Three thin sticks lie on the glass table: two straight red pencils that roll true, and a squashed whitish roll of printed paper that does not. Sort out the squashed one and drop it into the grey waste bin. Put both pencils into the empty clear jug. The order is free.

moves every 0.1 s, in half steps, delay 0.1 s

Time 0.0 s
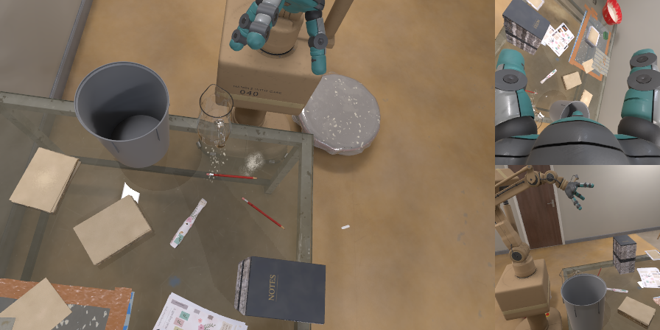C569 R524595331480558421403480510133t500420620i570540620m430540620e560592475

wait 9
R498502499
R494510493503500499500t500504500i497498500m503498500
R489524486505502498500t500507500i494496500m506496500
R479552475508504497500t500510500i492495500m508495500
R473576468510504498500t500511499i491495499m509495499
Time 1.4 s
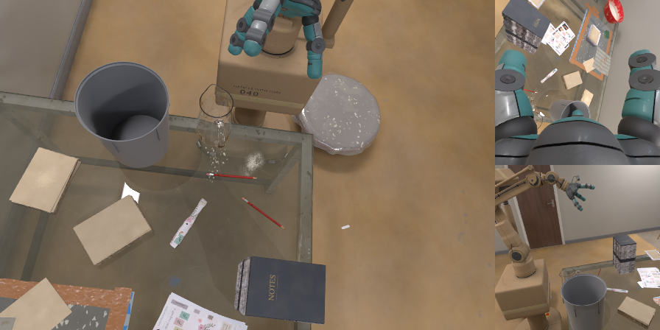C569 R522599329480560423402481511129t500425620i565537620m435537620e560591471

R469594462510502498500t500511499i491495499m509495499
R467600461511502496500t500511499i491495499m509495499
R467604463512504497500t500511500i491495500m509495500
R469606462512504499500t500511500i490494500m510494500
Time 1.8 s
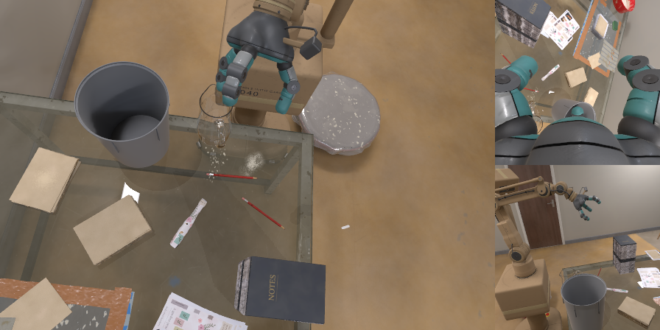C569 R515620320479566428402482511104t500438619i554531619m446531619e558589462

R471606462512502499500t500511500i490494500m510494500
R470604464514502498500t500512499i490494500m510494500
R468604465514502498500t500512496i490494497m510494497
R470606464512502499500t500512494i490494495m510494495
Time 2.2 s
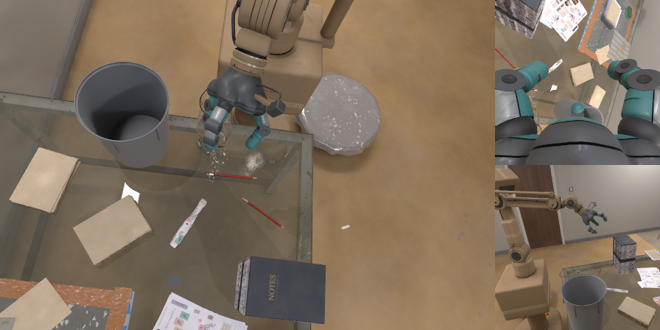C569 R509643312479572434402482512078t500452619i544525619m456525620e553589448

R472606465512502499500t500507496i490494493m510494493
R472606465512502499500t500505496i495497496m505497496
R471606467512502499500t500501500i498499500m502499500
R471606467513500500500t500506497i494496498m506496498
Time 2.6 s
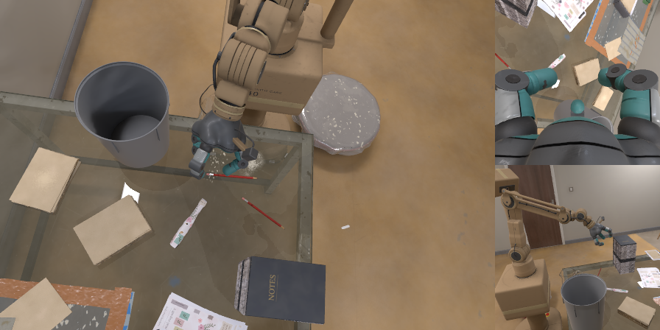C569 R502667305478577441402481511057t500461613i534520614m466520614e547591431

R471606467513500500500t500501499i498499499m502499499
R473606468512502499500t500504498i494497497m506497497
R473606468512502499500t500498500i502501499m498501499
R475606469513500500500i502501499m498501499
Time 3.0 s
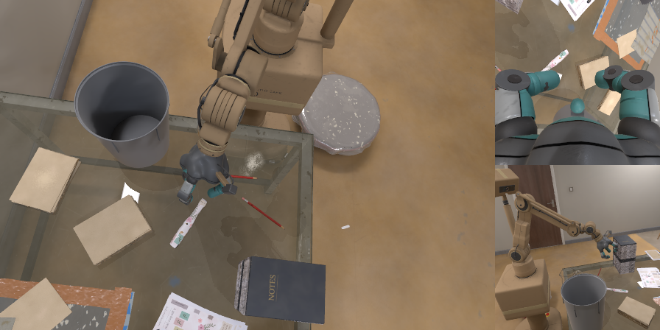C569 R496690297478582448402481510049t500464612i530517612m470517612e540598411

R475608469513500500500t500498500
R475608469512500499500i501501500m499501500
R476608471512500499500
R477608474513502500500
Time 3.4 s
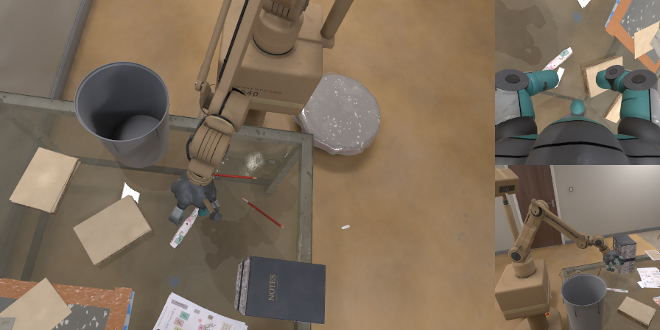C569 R491714290479587455402480509054t500463612i532519612m468519612e532611394

R479606475513502500500
R482598476512500499500
R487572485507500499500
R493544492505500498500
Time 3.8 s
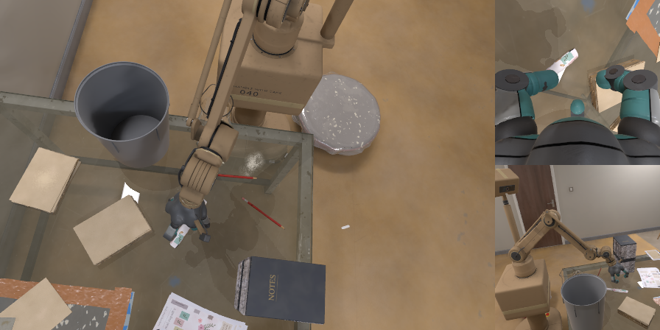C569 R486736285479590463402480507054t500463612i532519612m468519612e527626381

R496520498
hold
hold
hold
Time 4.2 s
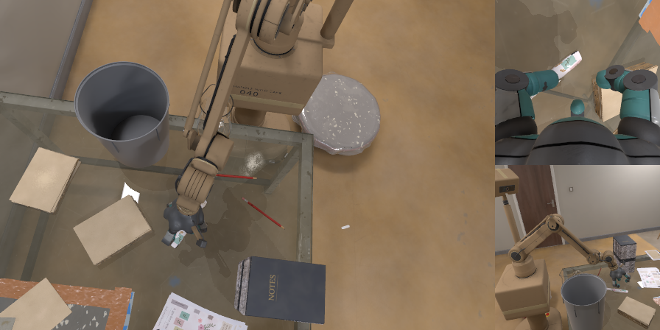C569 R486740285479591465402481507054t500463612i532519612m468519612e527629380

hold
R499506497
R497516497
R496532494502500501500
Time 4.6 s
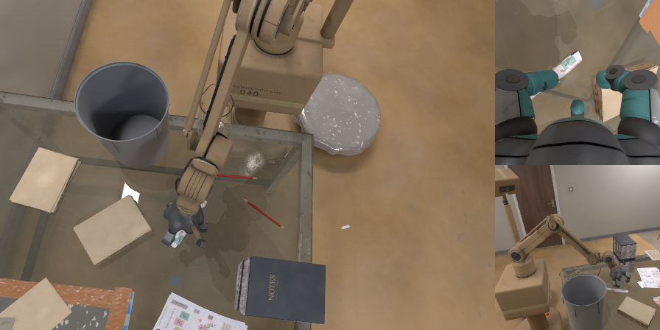C569 R485742284479591465402481507054t500463612i532519612m468519612e526630379

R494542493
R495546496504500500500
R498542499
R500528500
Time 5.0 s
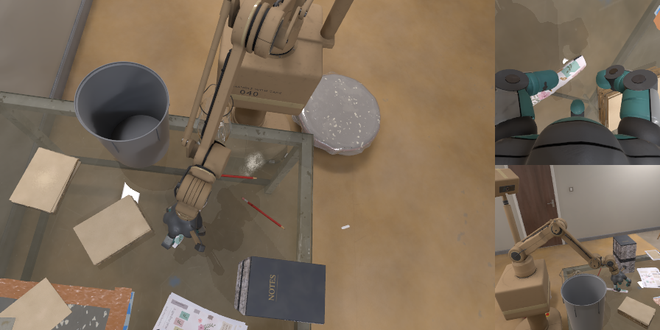C569 R485751283479592467402480507054t500463612i532519612m468519612e525637375

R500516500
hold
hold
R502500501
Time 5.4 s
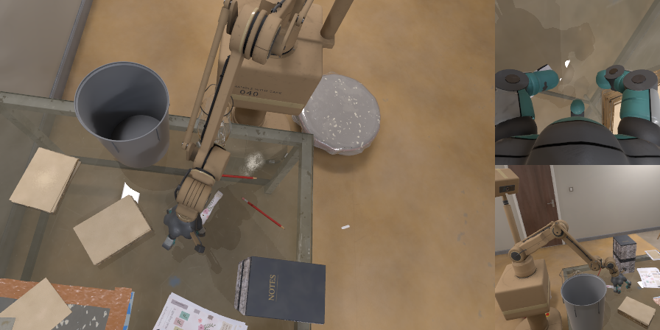C569 R485754283479592467402480507054t500463612i532519612m468519612e524639374

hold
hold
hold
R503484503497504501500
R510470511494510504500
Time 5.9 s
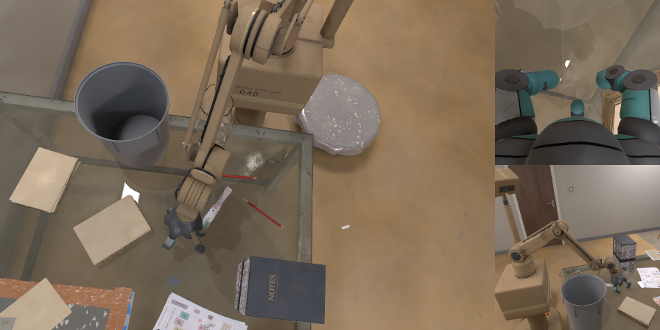C569 R485754283479592467402480507054t500463612i532519612m468519612e525638375

R529452527490518508500
R551440543486526511500
R570440559485530513500
R581452568487530514500
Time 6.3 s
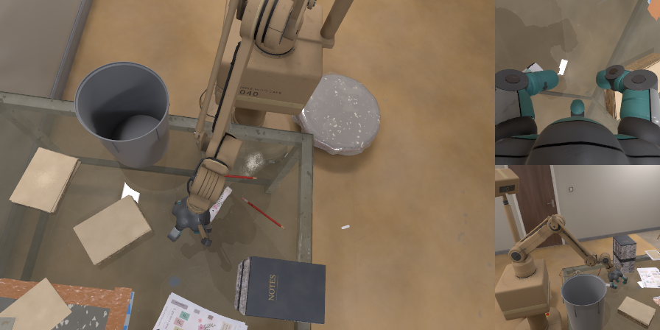C569 R493743290468587463406476524054t500463612i532519612m468519612e533624381

R584482572489530515500
R581514568490530513500
R558548547494524508500
R532566526497514505500
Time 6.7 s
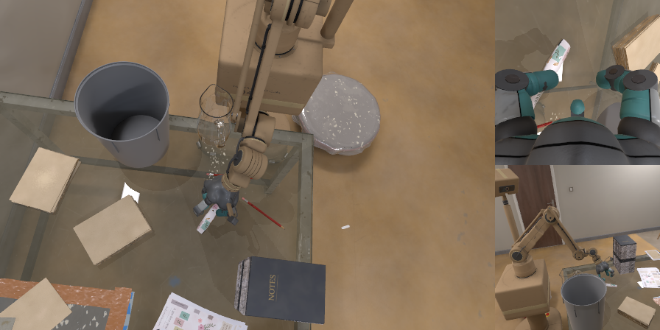C569 R510741305452580464416470545054t500463612i532519612m468519612e545622380

R511560510499506502500
R503538503
R501518503
hold
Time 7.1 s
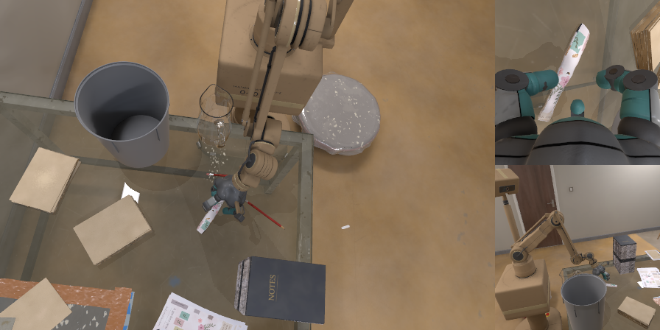C569 R512752307449579465419469549054t500463612i532519612m468519612e545629375

hold
hold
R499500497
R498504495
R496508494
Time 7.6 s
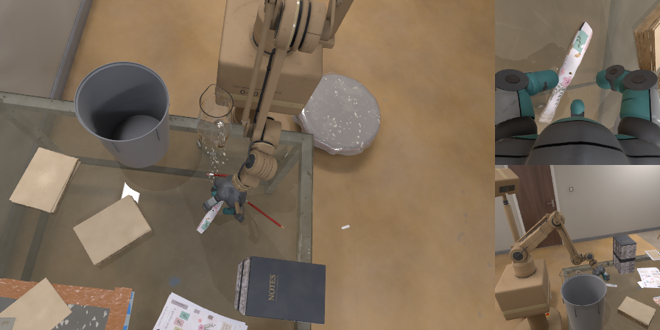C569 R512752306450579466419469549054t500463612i532519612m468519612e545629375

R496508494
R496508494
R498508495500502500500
R499508493
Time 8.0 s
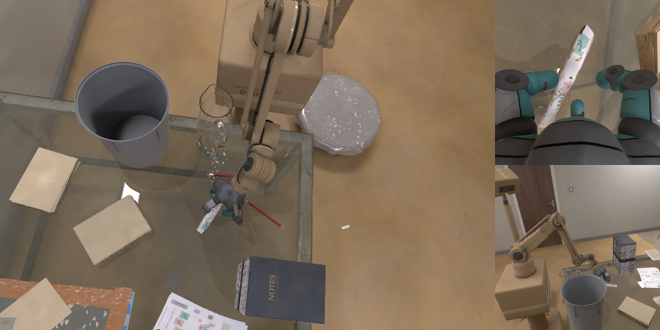C569 R511754305449579466419469549054t500463612i532519612m468519612e545631373

R499508493
R497508497
R498510499
R500510500
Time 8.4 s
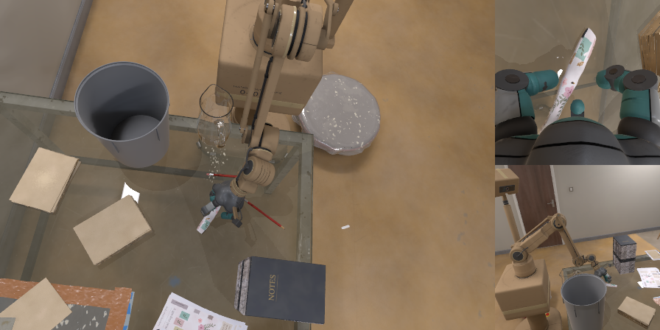C569 R511756304449579466419469550054t500463612i532519612m468519612e545633372

R500510500
R500510500
R500510500
R500500500
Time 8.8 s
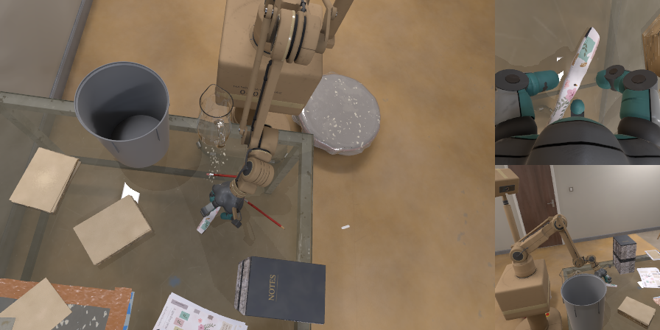C569 R511758304449579466419469550053t500463611i532519612m468518612e544635371

Rt500499501
Rt500499501
hold
Rt500499501
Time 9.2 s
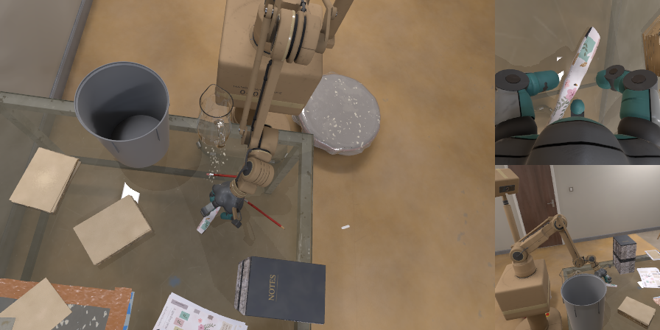C569 R511758304449579466419470550053t500463612i532519612m468518612e545634372

hold
Ri499500499
Rt500504498i496498498m503498498
R498502499t500507498i493496498m507496498
R498504499t500511498i491495498m509495498
Rt500510499i491495499m509495499
R500502500t500509500i490494500m509495500
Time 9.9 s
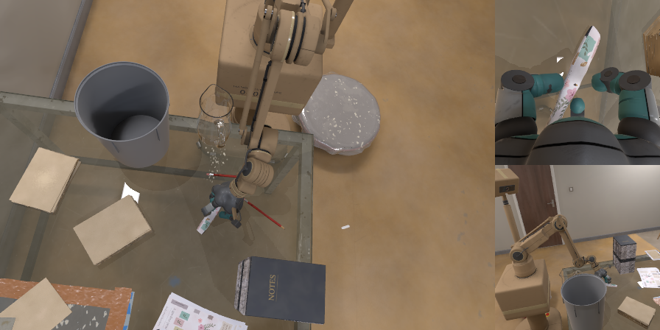C569 R511759304449579466419469550035t500473610i525514610m475514610e544635371

R502502501i495497500m505497500
R500504500t500500499i495497500m500500499
Rt500503497i499499498m503498496
R500506500t500504496i498499496m506497495
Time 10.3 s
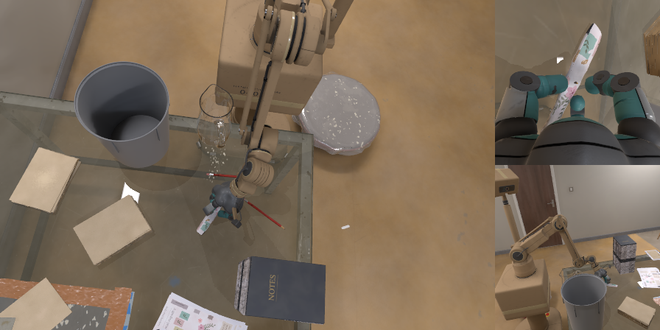C569 R511759304449579466419469550028t500475610i519511610m477513611e544635371

R500506500t500506496i497498495m508496494
R500508500i497498497m507496495
hold
R500510500
hold
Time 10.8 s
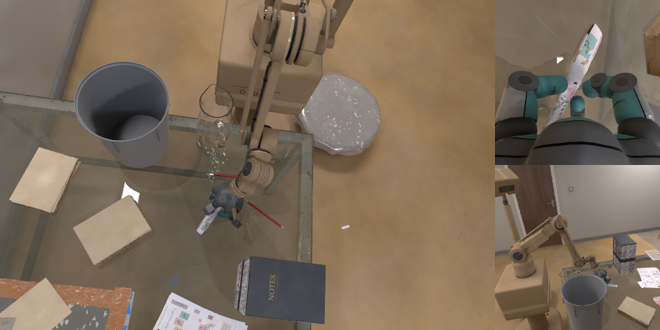C569 R511759304449579466419469550026t500475610i515509606m477513610e544635371

hold
R500500500
R500488500
R498464499
R497440501500498500500t500505497m507496495
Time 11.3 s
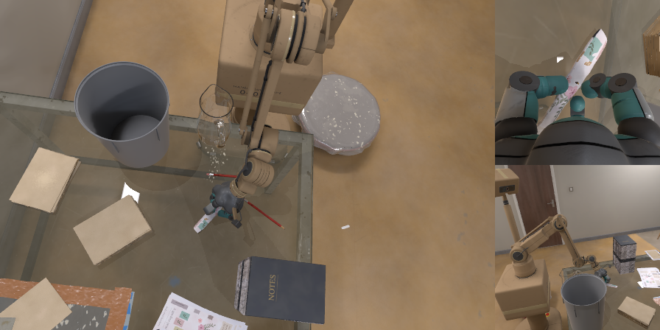C569 R511756304449579466419469550024t500476610i515509606m478513610e545632373

R496418505500496500500
R492400507499494502500
R486388516501492503500
R479382521500490504500
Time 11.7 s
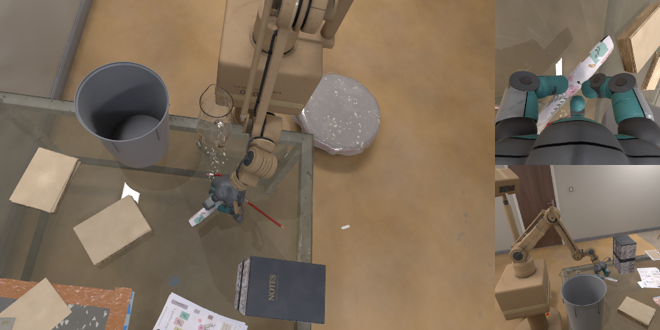C569 R509735305450579465417468546024t500475610i515509606m478513610e545616385

R470380528498490504500
R462382535498492504500
R454388543497492503500
R449394549497492501500
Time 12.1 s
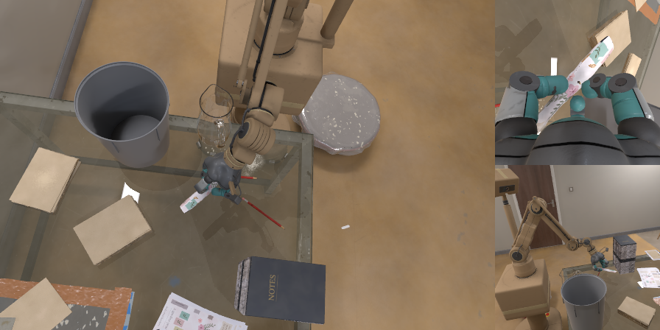C569 R501710312451578461415467541024t500475610i515509606m478513610e544600407

R441400556497494501500
R435408560497496503500
R429416564495498502500
R423426570
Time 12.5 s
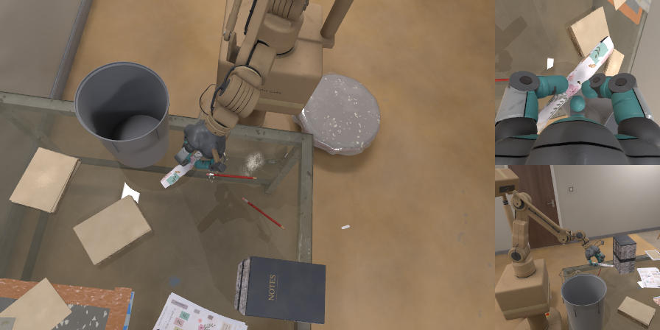C569 R488690325453577458413468539024t500475610i515509606m478513610e546591429

R418438577496502500500
R415448580496504500500
R411462582496506500500
R409476583496506500500
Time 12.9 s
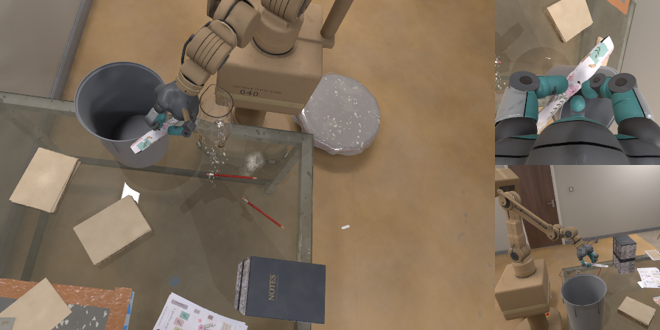C569 R470679342453577457414470541024t500475610i515509606m478513610e549589442

R407492583498506499500
R411508582502506501500
R423522570504504502500
R442532555505500504500
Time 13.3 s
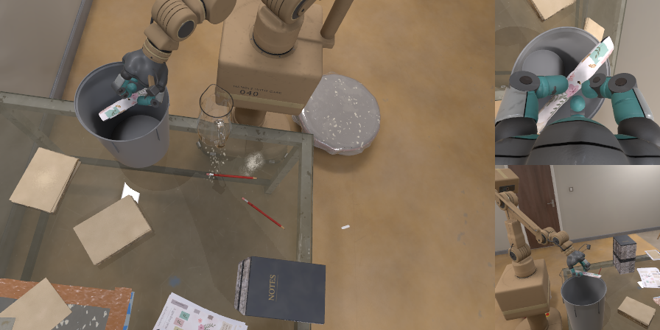C569 R451680359451577458415471544024t500475610i515509606m478513610e547589444

R465532532
R484524517
R495512506502502501500
hold
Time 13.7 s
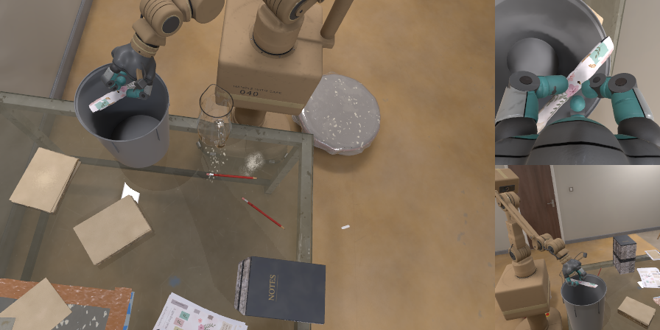C569 R446686364450576459416468544024t500475610i515509606m478513610e543590441

R500500500
hold
Rt500504497m504497497
Rt500501499m502499499
Rt500499500m499500500
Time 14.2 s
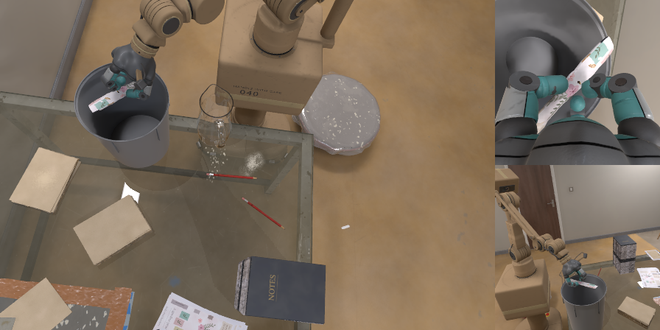C569 R446686364450577459416468544024t500475610i515509606m478513610e543590441

Ri501501500
Rt500499500m499501500
Rt500497500i506503502m497502500
Rt500494500i510506503m494503500
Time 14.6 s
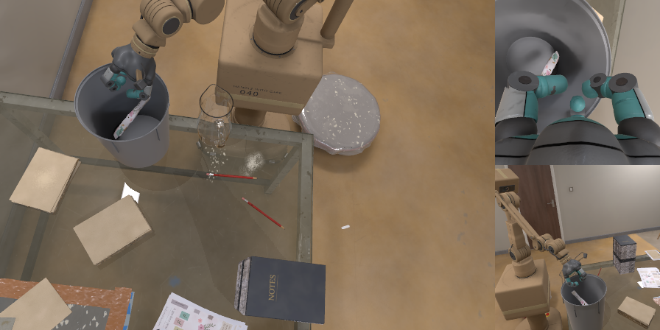C569 R446686363450577459416468544027t500474610i517510606m477513610e543590441

Rt500494500i510506503
Ri508505503
hold
hold
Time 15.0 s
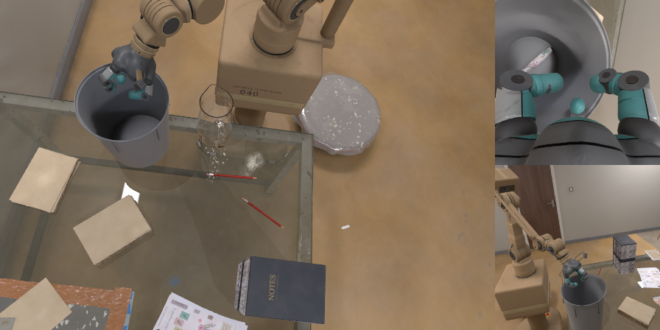C569 R446686363450577459416468544042t500468610i527515609m472516610e543590441

hold
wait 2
R511490496503494503500t500504500i497498500m504498500
R521478492507488508500t500506500i496497500m505497500
R540466485516476514500
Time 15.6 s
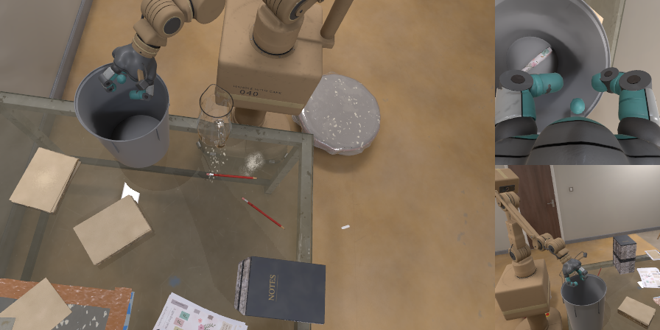C569 R449683363450576459415465539038t500471610i526515610m474515610e545589443

R552456478523464522500m503498499
R560458470531454528500t500502498i497498498m503498498
R562466467536450532500t500502500i499499500m502499500
R558476465538448533500t500501499i499499499m501499499
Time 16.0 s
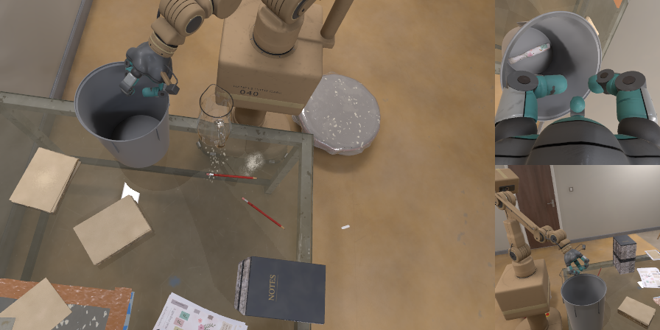C569 R461675357448575460417444502031t500475609i522513609m478513609e553589449

R553484467539448531500t500502499i498499499m502499499
R550494468541448530500t500501500i499500500m501499500
R548502467543448531500m501500500
R546508466544448529500t500502499i498499498m503499498
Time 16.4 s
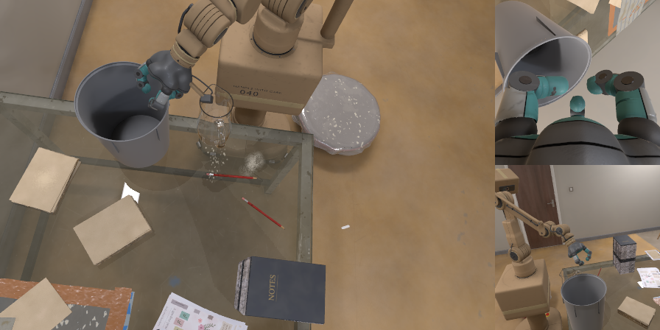C569 R472673350445575462441434454028t500476609i522513609m479512609e555589451

R546512468545448527500t500500501i499500501m500500501
R545516470546450525500m500500501
R545522470547450526500t500499501
R547526471549452523500
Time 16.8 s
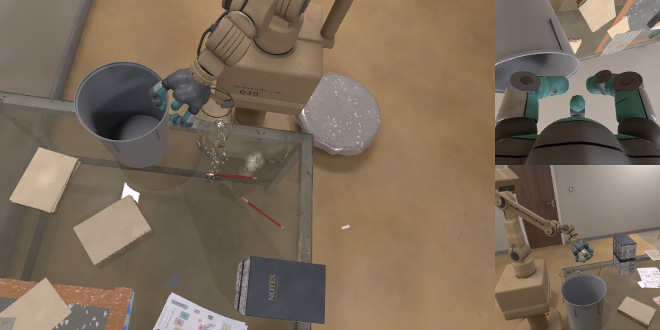C569 R482677343443575467479448417027t500476610i521512610m479512609e552589446

R548530472552452522500
R547536473553452520500
R547540473554454516500
R548544476554456512500
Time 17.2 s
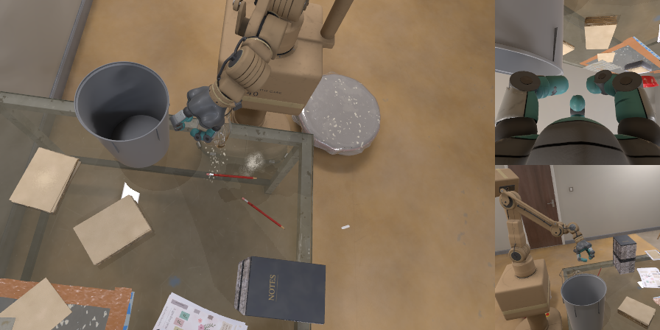C569 R492685337442578477517484403028t500476610i521512610m479512610e550590436

R551548480555456510500
R552552482556456508500
R554556483557458506500
R556560484556462504500
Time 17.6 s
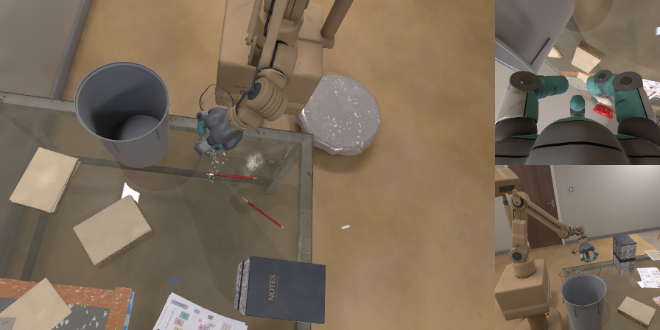C569 R503696333441580491547525415028t500476610i521512610m479512610e549593422

R557564487555464499500
R559570492554464497500
R562574495553466496500
R563578498547470493500
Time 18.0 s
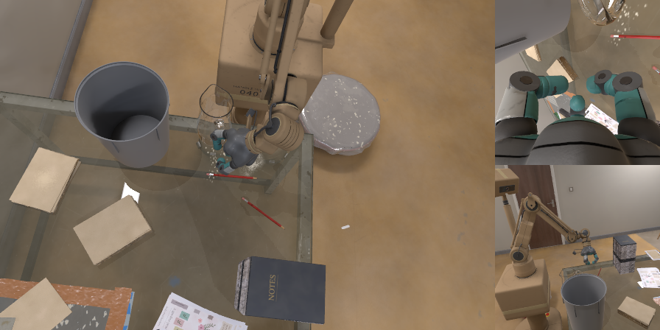C569 R516711331442581508566553447028t500476610i521512610m479512610e552601404

R565584502542474491500
R566590506529480494500
R566596509515486496500
R562600513509492495500
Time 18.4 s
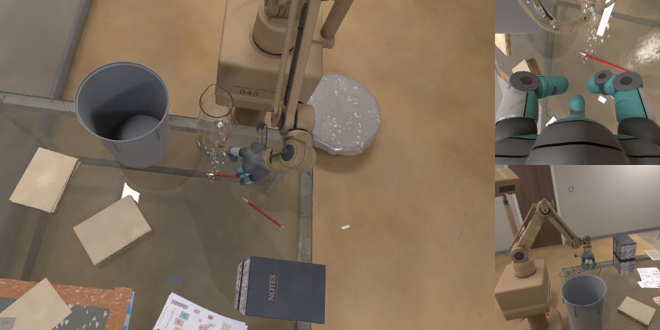C569 R530730332442580517575560471028t500476610i521512610m479512610e558613388

R553598514506494496500
R539588511503494497500
R527574508503496497500
R515552505
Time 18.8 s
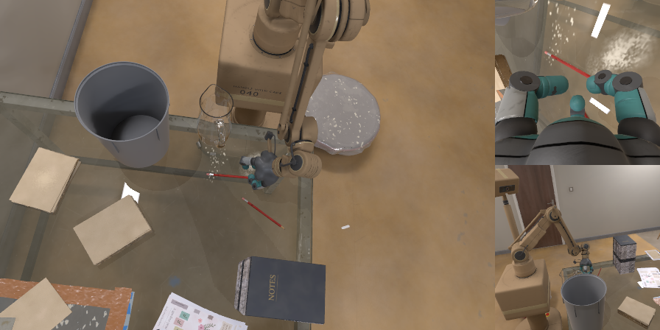C569 R539750335443580517577560477028t500476610i521512610m479512610e564626377

R505532503
R501514503
hold
R500500500
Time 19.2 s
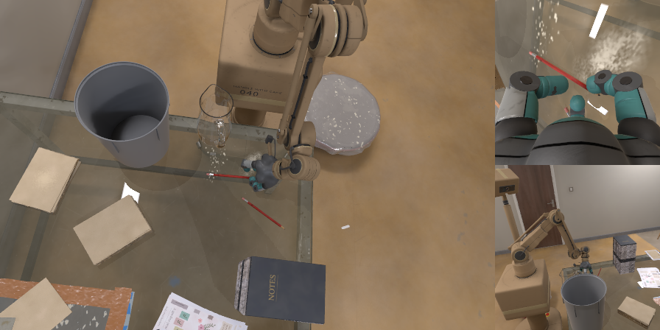C569 R540754335443581517577559477028t500476610i521512610m479512610e564630374

hold
R499500497
R498510490
R497520483
R496522485
R498516495t500502500i498499500m502499500
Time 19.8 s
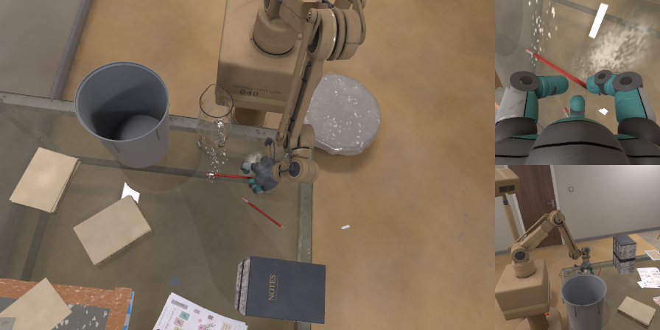C569 R540757333443581517577559477028t500476610i521512610m479512610e564634372

R500510500t500505500i495497502m505497502
Rt500505500i494497503
R500502500t500505500i494496502m506497502
R500504500t500505500i494497500m506497500
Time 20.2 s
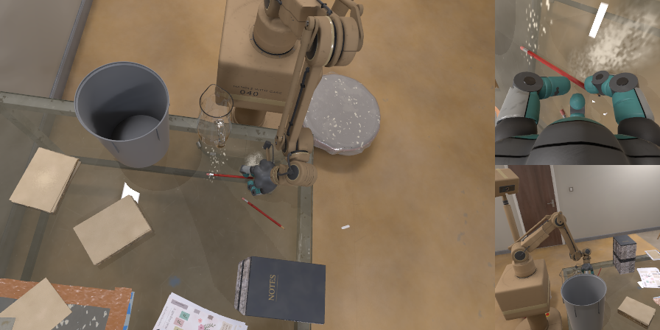C569 R540759332443581517577559477019t500480610i517510612m483510612e564635371

R500504500t500505499i495497498
R499504502t500505500m504498499
R499504502t500505500i496498498m503498499
R499504502t500505500i499500500m499500500
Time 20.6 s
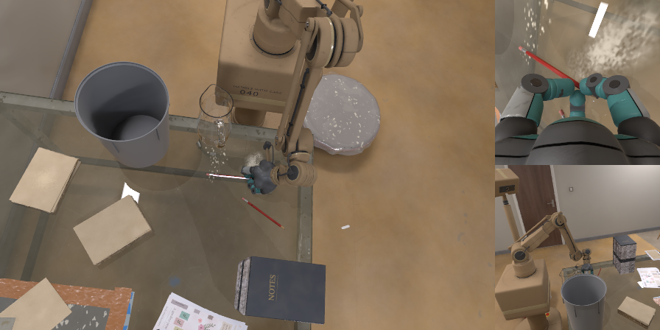C569 R540760332443581517577559477008t500486610i512507612m487507612e564635371

Rt500505499
Rt500505498
Rt500500499i498499498m502499499
Rt500501498i496497496m504498497
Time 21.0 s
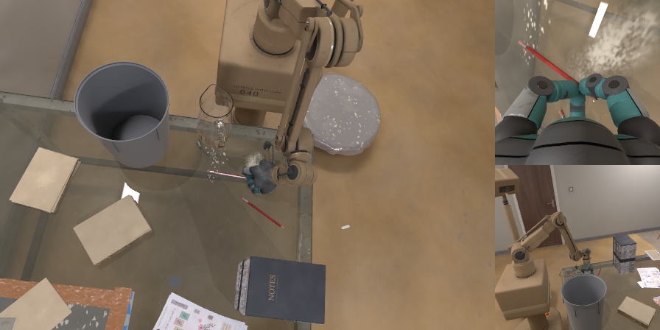C569 R540760333444581517577559477004t500491609i512507612m487507611e564635371

Rt500502498i493496494m506496495
R500494500
R500482500499500502500t500501498i493496493
R497462501497500501500
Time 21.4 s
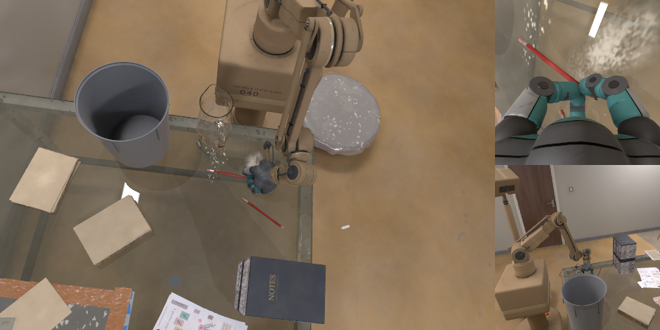C569 R540759332444581517577559477003t500492607i512507612m487507612e564634372

R498444499493502501500
R489426490479506502500m507496494
R479414479465512504500
R466408473456518504500i494497494m507496493
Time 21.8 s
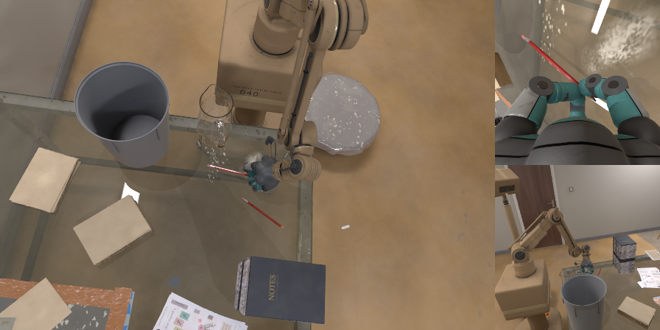C569 R538746331443582510576557468003t500492606i511506610m487508613e562621381

R458408467450522503500t500499501i497498497m505497494
R450410466447526500500t500498503i499500500m503498497
R444410468446530497500
R442412473445532495500
